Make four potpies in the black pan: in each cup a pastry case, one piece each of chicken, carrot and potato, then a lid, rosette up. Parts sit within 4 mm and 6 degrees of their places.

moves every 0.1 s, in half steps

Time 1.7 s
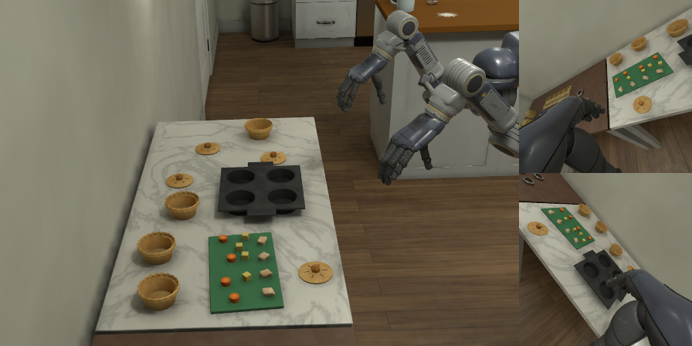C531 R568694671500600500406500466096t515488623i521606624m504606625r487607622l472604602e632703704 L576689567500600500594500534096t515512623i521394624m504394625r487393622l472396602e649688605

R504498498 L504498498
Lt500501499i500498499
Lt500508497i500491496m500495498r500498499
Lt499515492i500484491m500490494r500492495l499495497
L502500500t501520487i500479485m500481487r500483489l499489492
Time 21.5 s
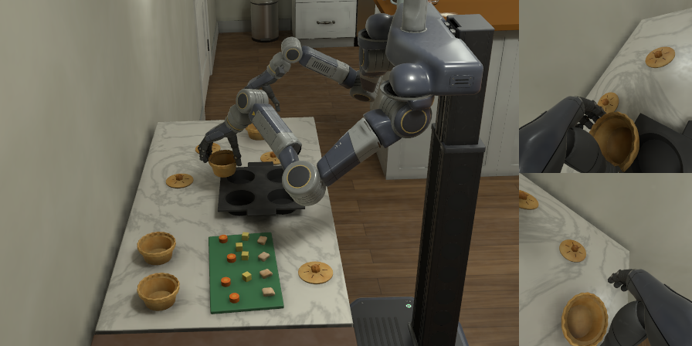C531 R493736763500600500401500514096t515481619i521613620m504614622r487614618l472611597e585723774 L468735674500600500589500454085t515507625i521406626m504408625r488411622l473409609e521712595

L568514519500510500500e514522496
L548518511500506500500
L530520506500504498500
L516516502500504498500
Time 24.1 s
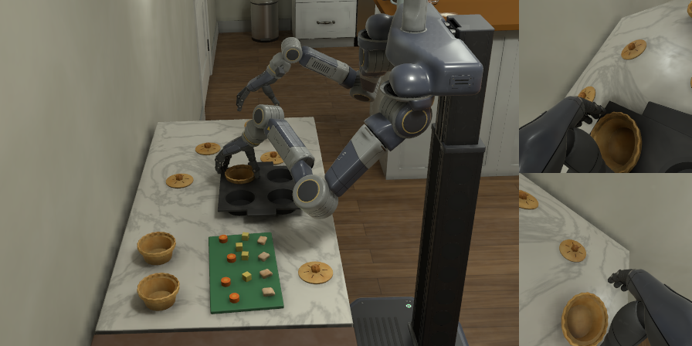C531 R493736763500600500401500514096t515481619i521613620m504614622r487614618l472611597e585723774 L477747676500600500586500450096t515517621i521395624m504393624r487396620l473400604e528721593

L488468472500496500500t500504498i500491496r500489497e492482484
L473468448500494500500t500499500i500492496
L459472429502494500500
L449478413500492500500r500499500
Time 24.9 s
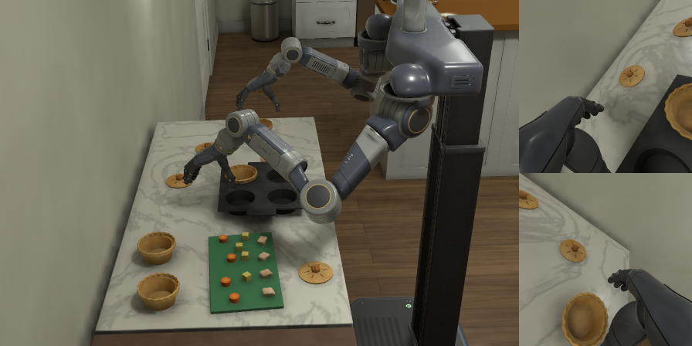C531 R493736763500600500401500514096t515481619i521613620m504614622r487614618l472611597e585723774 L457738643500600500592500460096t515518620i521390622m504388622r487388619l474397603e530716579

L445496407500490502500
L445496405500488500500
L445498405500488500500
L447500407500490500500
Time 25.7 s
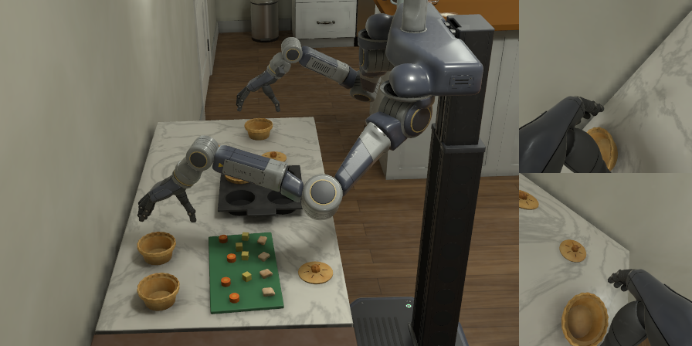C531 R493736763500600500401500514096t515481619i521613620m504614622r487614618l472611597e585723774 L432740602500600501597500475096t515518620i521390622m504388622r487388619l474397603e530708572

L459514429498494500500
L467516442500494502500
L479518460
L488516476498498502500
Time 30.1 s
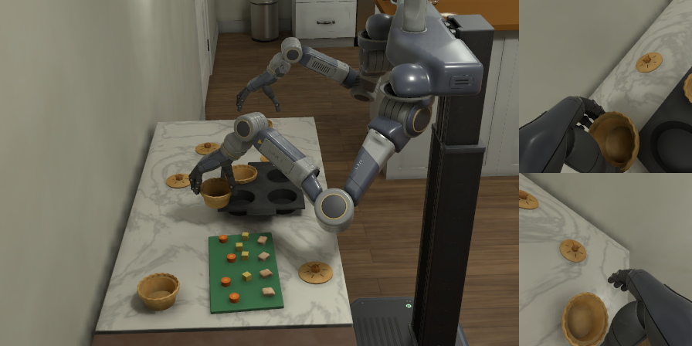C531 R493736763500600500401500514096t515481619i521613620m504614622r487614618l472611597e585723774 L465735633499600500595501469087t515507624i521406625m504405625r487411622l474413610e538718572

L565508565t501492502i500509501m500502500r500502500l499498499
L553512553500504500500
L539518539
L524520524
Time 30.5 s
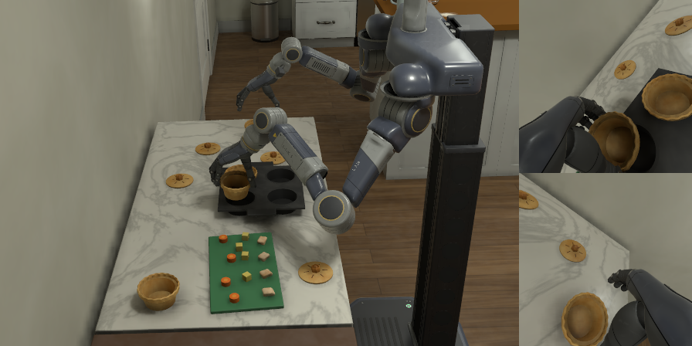C531 R493736763500600500401500514096t515481619i521613620m504614622r487614618l472611597e585723774 L476738645499600500594501466085t515507624i521407625m504407625r487413622l473414610e538722576

L514516510502502498500
hold
L502502498
hold
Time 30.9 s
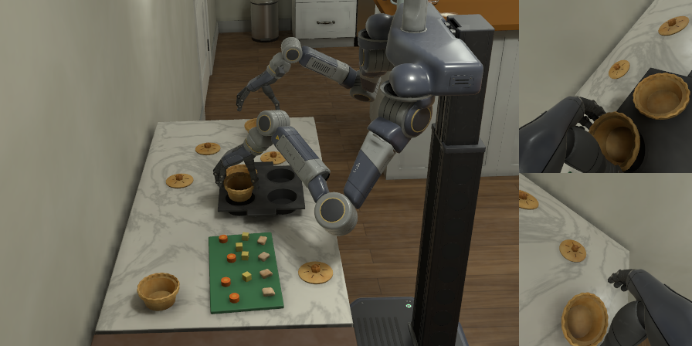C531 R493736763500600500401500514096t515481619i521613620m504614622r487614618l472611597e585723774 L478740647500600500594500466084t515507625i521407625m504407625r487413622l473414610e539724577

hold
hold
L504510498
L504522498
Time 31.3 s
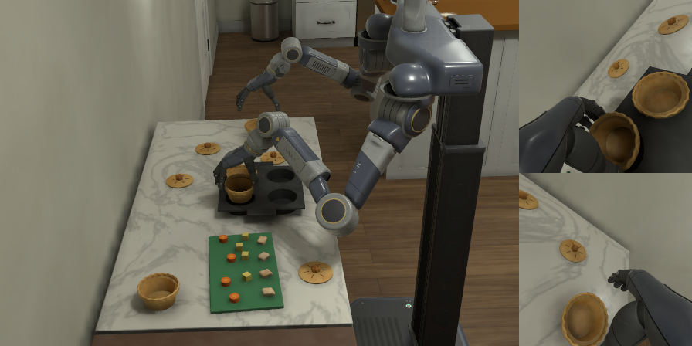C531 R493736763500600500401500514096t515481619i521613620m504614622r487614618l472611597e585723774 L478742646500600500594500466084t515506625i521408625m504407625r487413622l473414610e540724577

L504528498e512510498
L502530500e514510498
L502526498e512510500
L502518498
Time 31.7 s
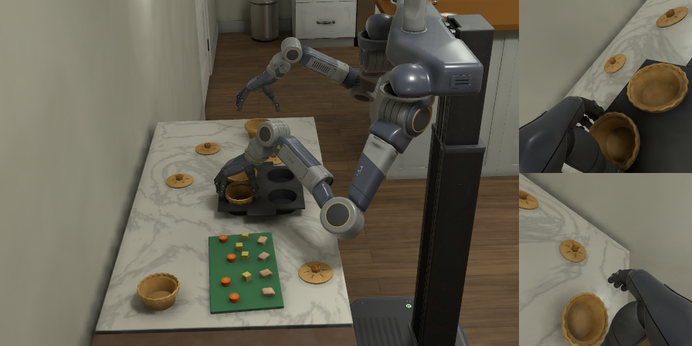C531 R493736763500600500401500514096t515481619i521613620m504614622r487614618l472611597e585723774 L478748646500600500594500466083t515506625i521408625m504407625r487413622l473414610e543727577

hold
L502502500
hold
hold
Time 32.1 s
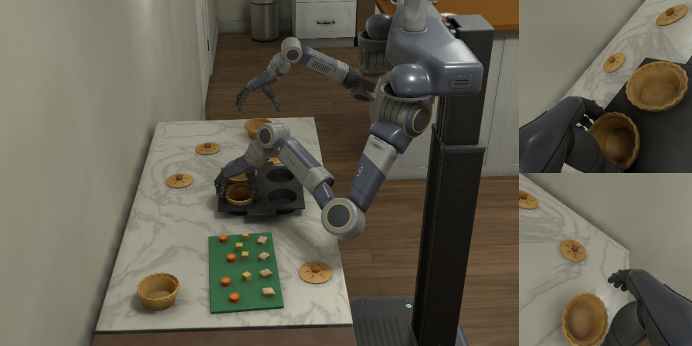C531 R493736763500600500401500514096t515481619i521613620m504614622r487614618l472611597e585723774 L478749646500600500594500466083t515506625i521408626m504407625r487413622l473414610e544727577

Lt500495501i500505500l499498499
L502500498t500499500i500502500l500499500
Lt500501500i500499500m500499500r500499500
Lt500502499i500498500m500497500r500497500l500497499
Lt500503499i500496500m500496500r500496500l500496499
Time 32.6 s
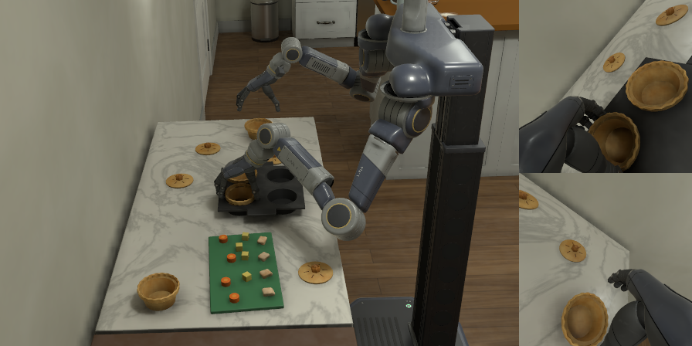C531 R493736763500600500401500514096t515481619i521613620m504614622r487614618l472611597e585723774 L478749646500600500594500466086t515507624i521407625m504406625r487412622l473413610e544728577

Lt500504499i500496500m500495500r500495500l500495499
L502486498t500512494i500484496m500485497r500480498l499483493
L500472492500498502500t500513494i500485496m500485497r500479497l499482491
L490468474500496502500t500507496l500487493
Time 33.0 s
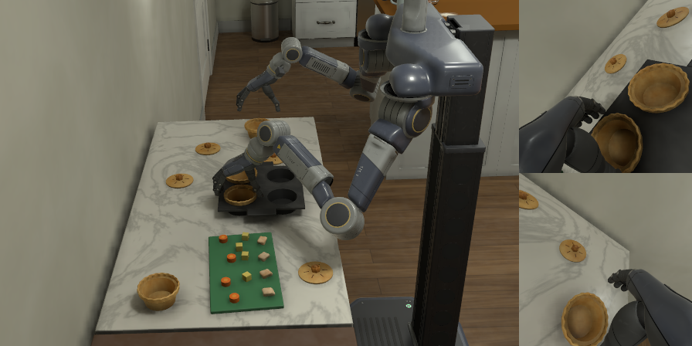C531 R493736763500600500401500514096t515481619i521613620m504614622r487614618l472611597e585723774 L478746646499600500594501466096t515519620i521393623m504392624r487393621l473399604e543727577

L479470450500492500500t500499500l500494496
L469474426500490500500l499495497
L461478411500488500500e510482468
L459484403500486500500e510480468
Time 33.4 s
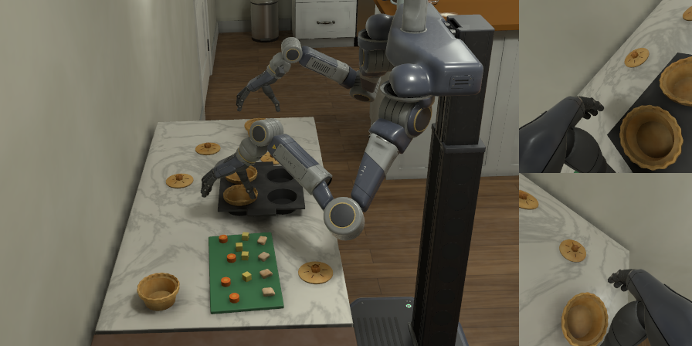C531 R493736763500600500401500514096t515481619i521613620m504614622r487614618l472611597e585723774 L471740631499600500596501473096t515517621i521389621m504388623r487388619l472391599e544723571

L459488403500484500500e512484472
L459490403500484500500e510484476
L459492403500484500500
L457492405500484500500
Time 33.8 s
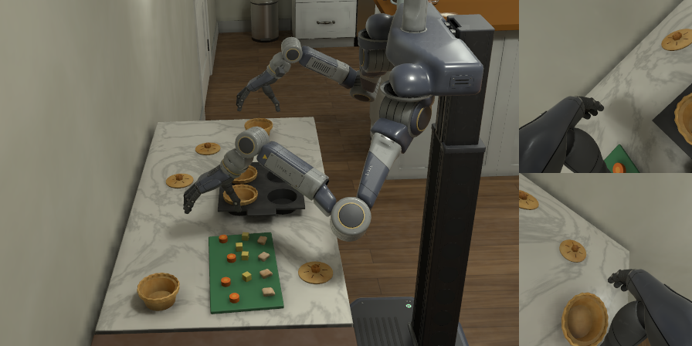C531 R493736763500600500401500514096t515481619i521613620m504614622r487614618l472611597e585723774 L461738610500600500599500485096t515518620i521389621m504388623r487388619l472390599e546720566

L457494405498482500500
L459498405498482502500
L459500403500482502500e496478484
L459500403500482500500e490472484
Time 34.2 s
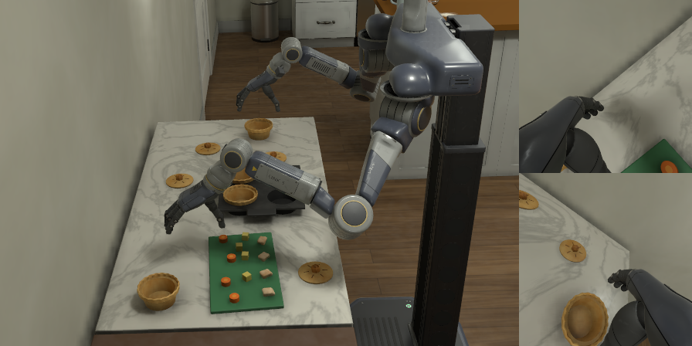C531 R493736763500600500401500514096t515481619i521613620m504614622r487614618l472611597e585723774 L451738588500600500600500498096t515518620i521389621m504388623r487388619l472390599e546716562

L459500405500484500500e486474490
L457502405500484502500e482474494
L457504405498484502500
L461508409498486502500
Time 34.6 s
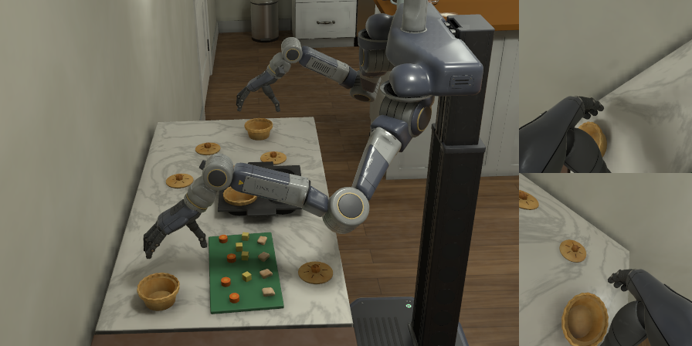C531 R493736763500600500401500514096t515481619i521613620m504614622r487614618l472611597e585723774 L441739567500600500599500511096t515518620i521389621m504388623r487388619l472390599e542710561

L463512415498486502500
L467514426500488500500
L475516442500492500500
L483518460498496502500
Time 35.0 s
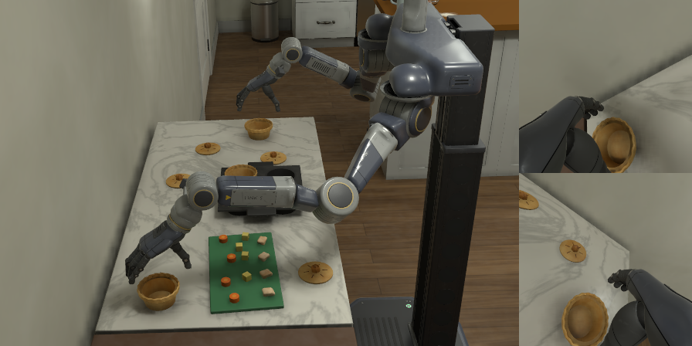C531 R493736763500600500401500514096t515481619i521613620m504614622r487614618l472611597e585723774 L434742550501600501598499519096t515518620i521389621m504388623r487388619l472390599e536704562

L492518478498496502500
L498508490
hold
hold
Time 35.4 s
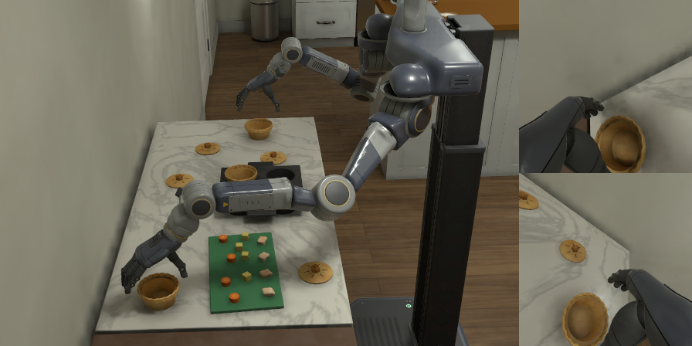C531 R493736763500600500401500514096t515481619i521613620m504614622r487614618l472611597e585723774 L432745547500600500598500521096t515518620i521389621m504388623r487388619l472390599e535703563

hold
hold
L502500502
L502500504
hold
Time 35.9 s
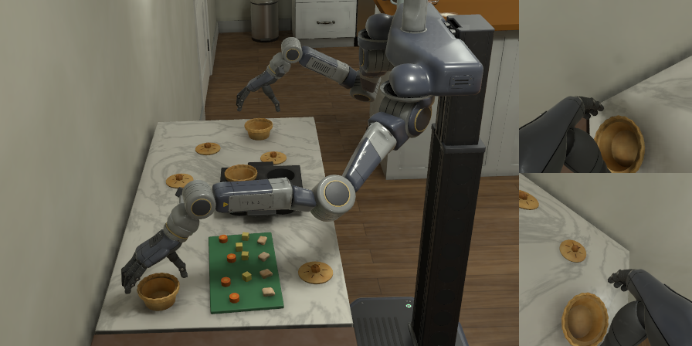C531 R493736763500600500401500514096t515481619i521613620m504614622r487614618l472611597e585723774 L432745547500600500598500521096t515518620i521389621m504388623r487388619l472390599e535704563

hold
L502498500
hold
L502504500t500501500i500498499m500498499r500498499l500499499
L502514500
L504522500t500501499
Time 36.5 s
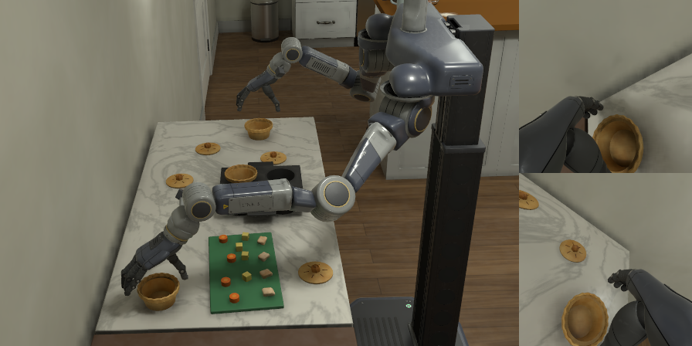C531 R493736763500600500401500514096t515481619i521613620m504614622r487614618l472611597e585723774 L432747547500600500598500521096t515519620i521387621m504387622r487386618l472391599e535704564

L504522500l500497498
L504516500
L502506500
Ll500500499
